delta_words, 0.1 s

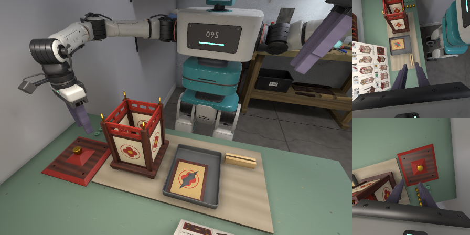R -325 389 437, 1 100 1, -78 0 63, 50. L 297 142 384, -30 95 8, 26 0 97, 28. Base. Camera 552, 0 62 78, 100 -1 0

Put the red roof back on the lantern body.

R left 35 down 46 near 10 ccw 14 L right 0 B500500500
